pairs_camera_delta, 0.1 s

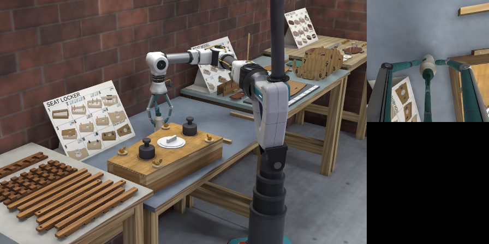R -121 -8 2369, -1 93 37, 27 36 -89, 49, tips 0 -31 200, 26 15 200, -28 16 200. Base. Camera 971, 1 -93 -37

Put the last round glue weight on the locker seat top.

position x=+0 y=+0 z=+0 grip=-9 thumb thumb_x=+0 thumb_y=+5 thumb_z=+0 index index_x=-5 index_y=-3 index_z=+0 middle middle_x=+5 middle_y=-2 middle_z=+0 | base forward=+0 left=+0 turn_left=+0.0
